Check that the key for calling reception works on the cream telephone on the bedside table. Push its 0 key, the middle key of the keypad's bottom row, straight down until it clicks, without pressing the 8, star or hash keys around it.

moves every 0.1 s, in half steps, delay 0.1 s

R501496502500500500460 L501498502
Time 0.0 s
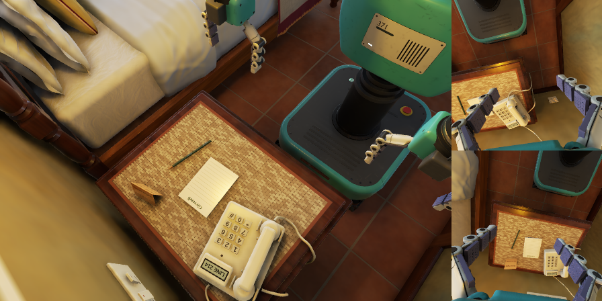C563 R494612371500600500573500431116e550479415 L569620298500600500573500431116e613483344

R502498486498502501460
R500500462494506501460
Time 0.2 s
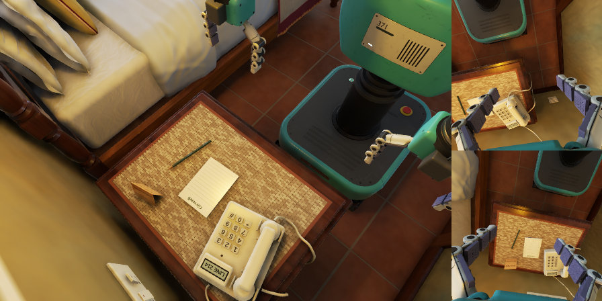C563 R494612371500600500573500431116e550479415 L569620298500600500573500431116e613483344

R501506429488512503500 L502496499
R500514403483518506460
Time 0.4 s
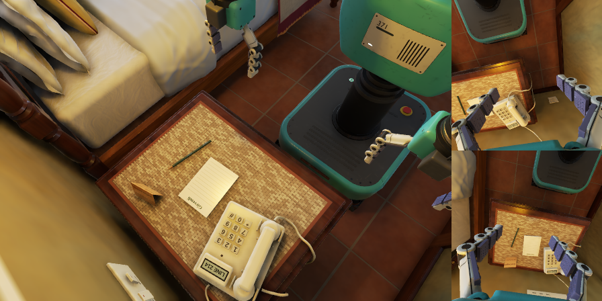C563 R494612366500600498571499430088e549480414 L569620298500600500573500431116e613483344

R500524388480520505460
R500532384478522505460
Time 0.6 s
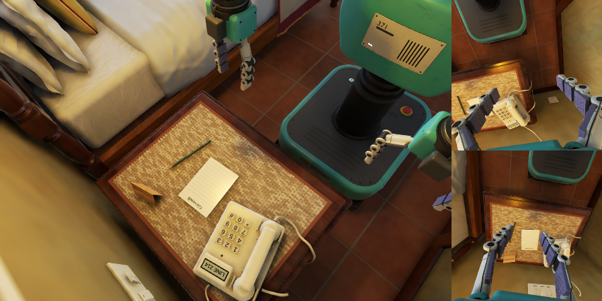C563 R494614357497600493567496426055e548481410 L569620298500600500573500431116e613483344

R500540384478522505460
R501544385478522505477
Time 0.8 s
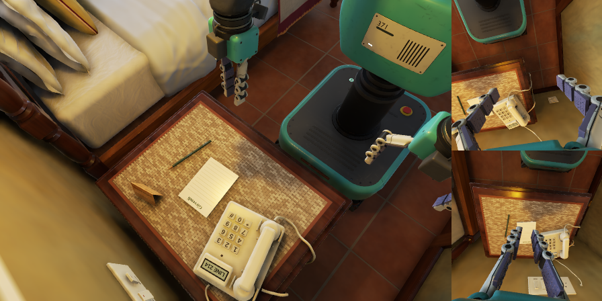C563 R494617346495599487562493422016e546484405 L569620298500600500573500431116e613483344

R500550388478522505500
R500554390476522506500
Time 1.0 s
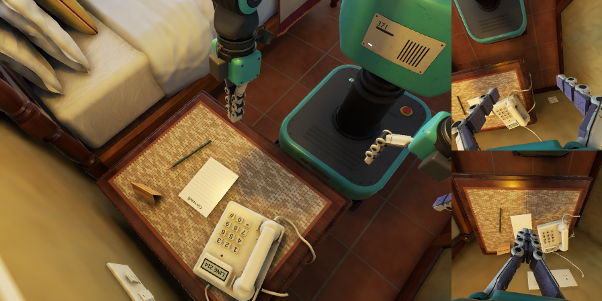C563 R494622336493598481556488418000e544488400 L569620298500600500573500431116e613483344

R499558393476522506500
R500560394476522506500
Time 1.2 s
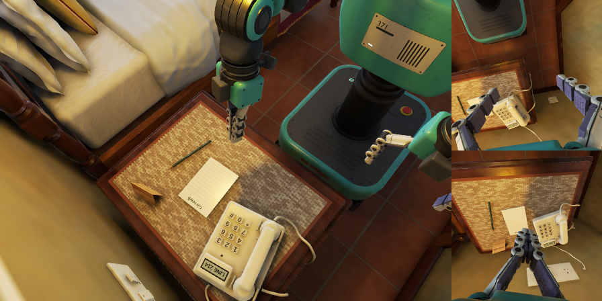C563 R494627325489596475551484415000e542492393 L569620298500600500573500431116e613483344

R499564397478522505500
R500566399478520505500
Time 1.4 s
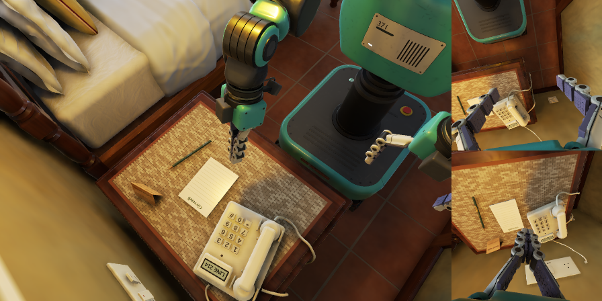C563 R494633316485594469545479413000e541498387 L569620298500600500573500431116e613483344

R503566404480520505500
R501560411480518505500
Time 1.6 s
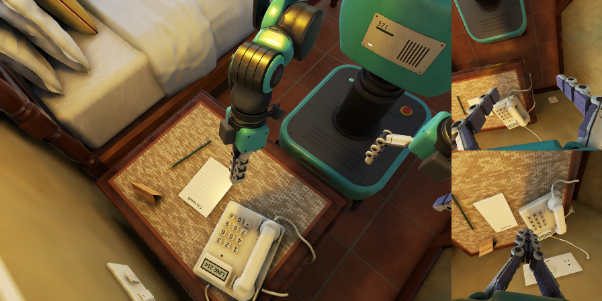C563 R494640306482592464540474412000e539505381 L569620298500600500573500431116e613483344

R502550427484516503500
R501540445486512504500
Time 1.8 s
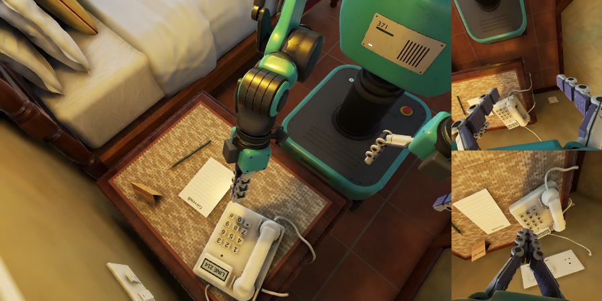C563 R494645298478589460535469411000e539512375 L569620298500600500573500431116e613483344

R500526465490508502500
R499514478495506502500
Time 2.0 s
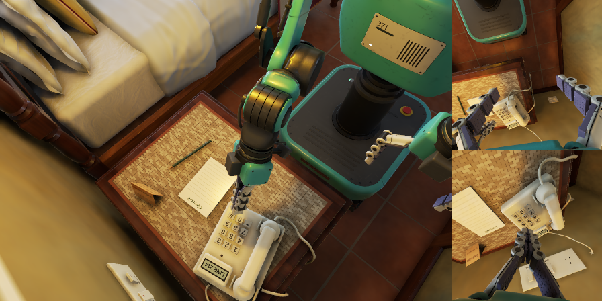C563 R494650293476587457531466412000e539519370 L569620297500600500573500431116e613483344

R500506491
hold
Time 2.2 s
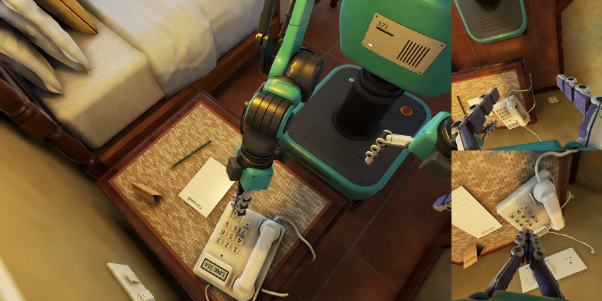C563 R494651291475587457530465411000e539520370 L569620298500600500573500431116e613483344

R500498500
hold
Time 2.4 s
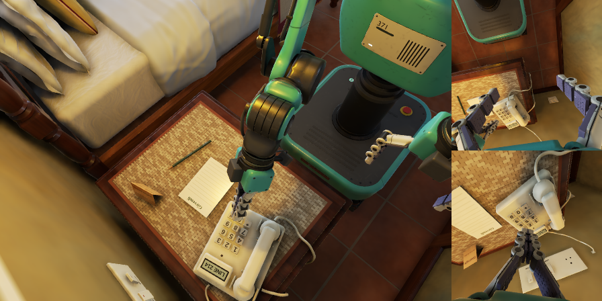C563 R494651291475587457530465411000e539520369 L569620298500600500573500431116e613483344

hold
R501496502
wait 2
R501492502
R502492504
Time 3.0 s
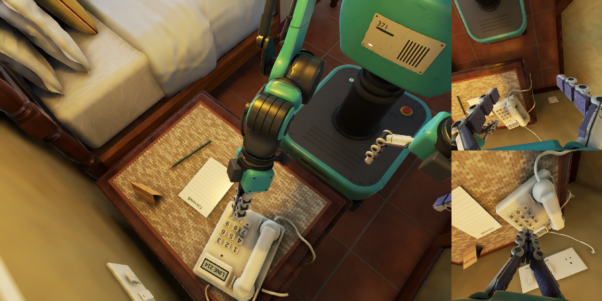C563 R494651291475587457530465411000e539520369 L569620298500600500573500431116e613483344

hold
hold
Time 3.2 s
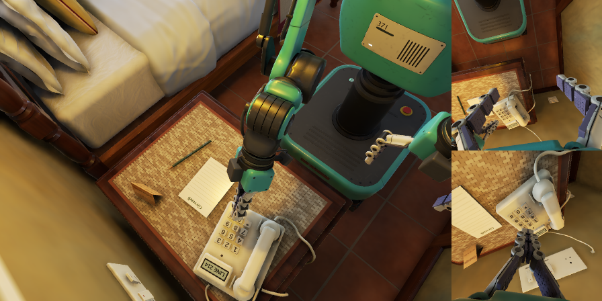C563 R494650291475587457530465411000e540520369 L569620298500600500573500431116e613483344

hold
R498522501
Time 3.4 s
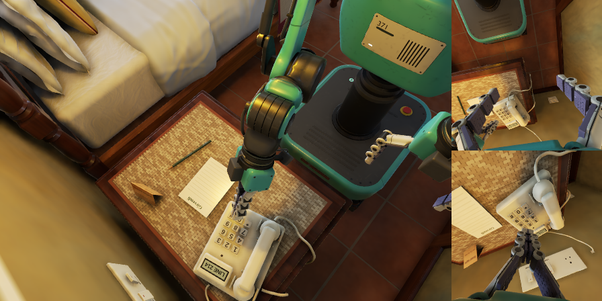C563 R494650291475587457530465411000e540520369 L569620298500600500573500431116e613483344

R496548502
R496562502
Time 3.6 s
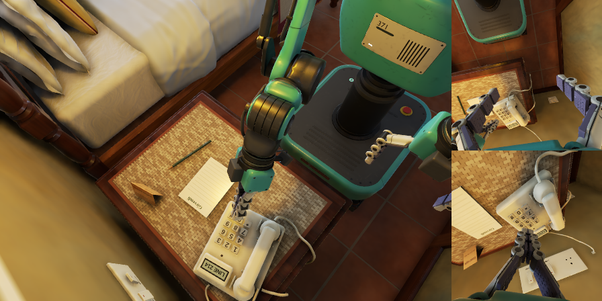C563 R494653291475587457530465411000e539520369 L569620298500600500573500431116e613483344

R499558503
R501544502
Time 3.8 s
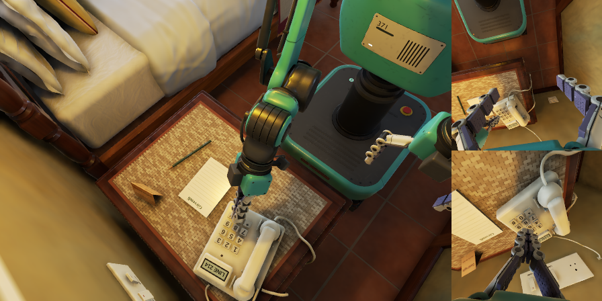C563 R493659291475587457530465411000e538526367 L569620297500600500573500431116e613483344

R502532504
R501522502
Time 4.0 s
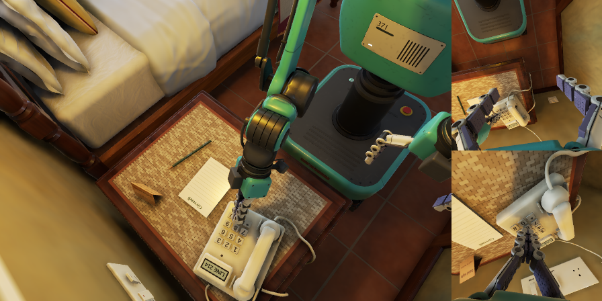C563 R493664292475587457530465411000e537531365 L569620298500600500573500431116e613483344

R501518502
R501514502
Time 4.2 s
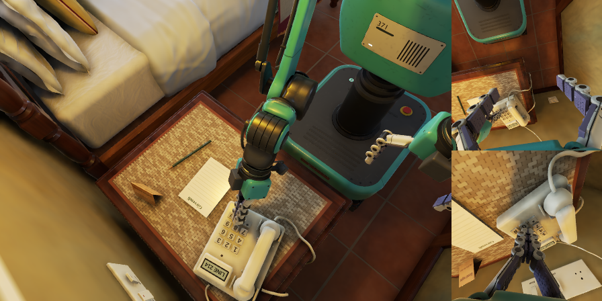C563 R493665292475587457530465411000e537532365 L569620298500600500573500431116e613483344

R501512502
R501508502
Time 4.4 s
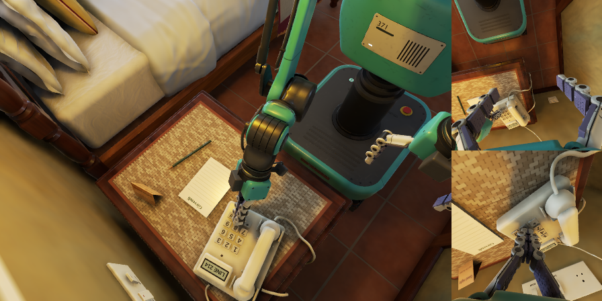C563 R493667292475587457530465411000e536534365 L569620298500600500573500431116e613483344

hold
hold
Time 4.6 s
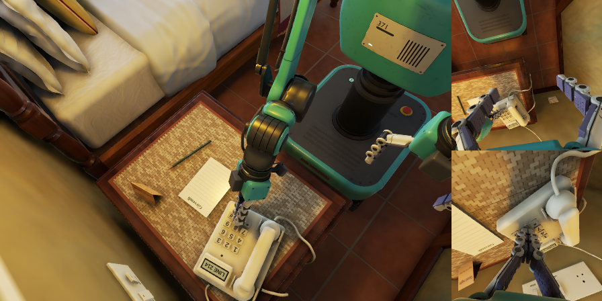C563 R493667292474586457530465411000e536534365 L569620298500600500573500431116e613483344

R500474500
R500442500
R500410500
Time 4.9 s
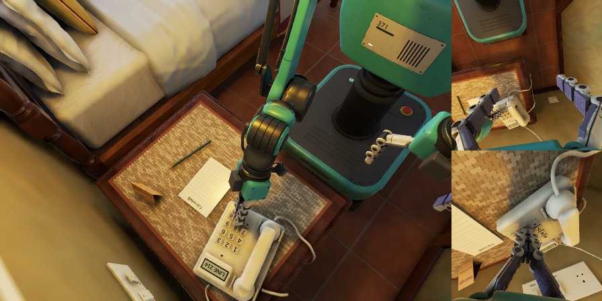C563 R493665292475587457530465411000e537531366 L569620297500600500573500431116e613483344

R501402502 L502496504
R501428502
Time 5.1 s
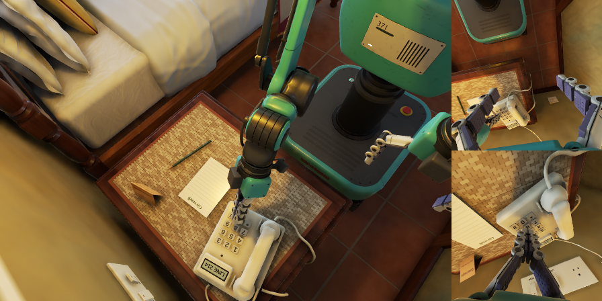C563 R493659291475587457530465411000e538527367 L569620297500600500573500431116e613483344

R501464502
hold
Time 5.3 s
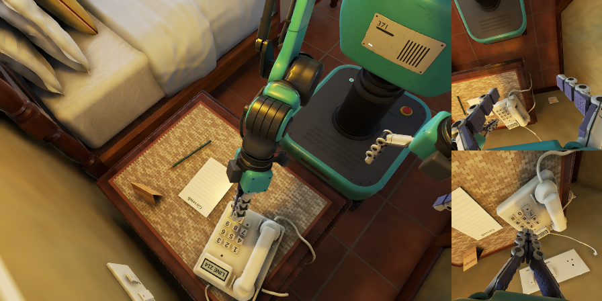C563 R493652292475587457530465411000e539521369 L569620298500600500573500431116e613483344

hold
hold
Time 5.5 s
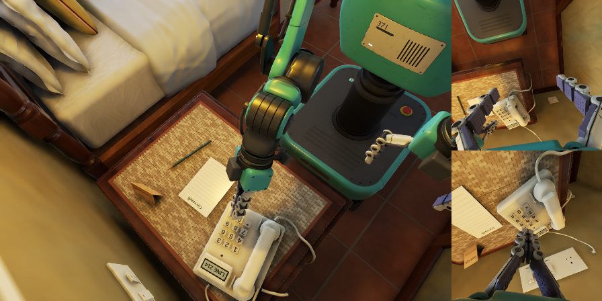C563 R493651292475587457530465411000e539520370 L569620298500600500573500431116e613483344

R510472517498500501540
R521448537500500500540
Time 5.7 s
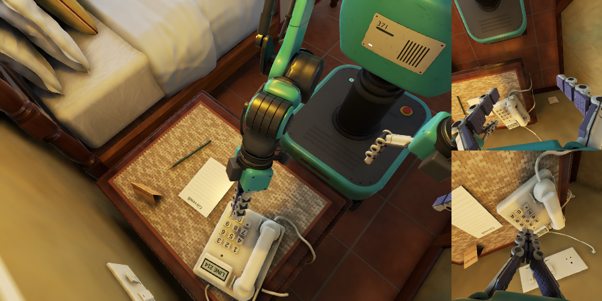C563 R493651292475587457530465411000e539520370 L569620298500600500573500431116e613483344

R532430556500500500540
R540430568500500500540
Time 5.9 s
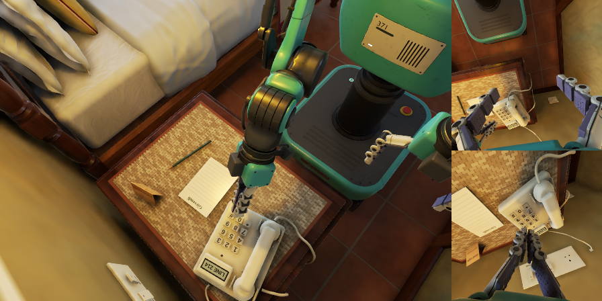C563 R495647294475587457530465411012e540516371 L569620298500600500573500431116e613483344

R546438576500500500540
R547446580500500500540
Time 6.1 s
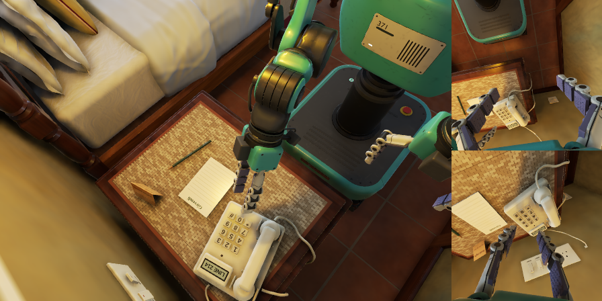C563 R499639302475587457530465411055e544505377 L569620298500600500573500431116e613483344

R542458573500500500540
R534470561500500500529
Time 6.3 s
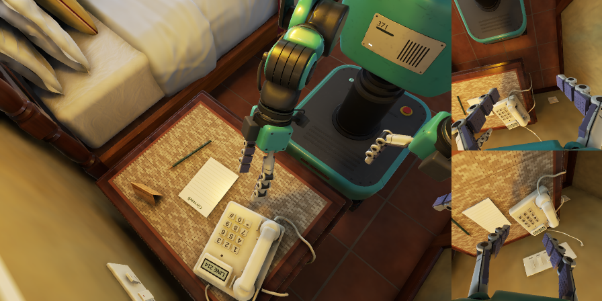C563 R503635307475587457530465411087e545502379 L569620298500600500573500431116e613483344

R522482538
hold
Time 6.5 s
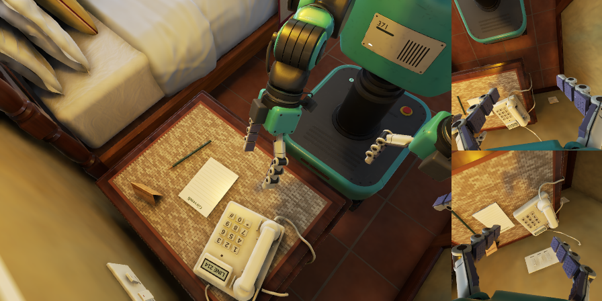C563 R506632313474586457530465412113e547498383 L569620298500600500573500431116e613483344

hold
hold
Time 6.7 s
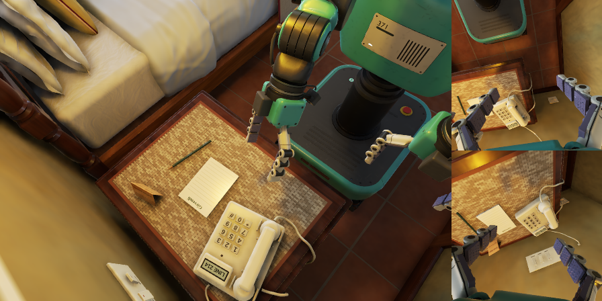C563 R507632315474586457530465411115e547497384 L569620298500600500573500431116e613483344

hold
hold
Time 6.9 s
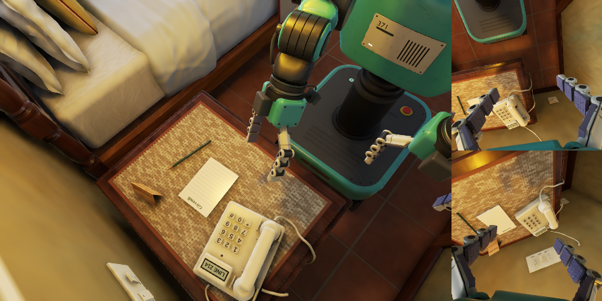C563 R507632315475587457530465411115e547497384 L569620298500600500573500431116e613483344

hold
hold
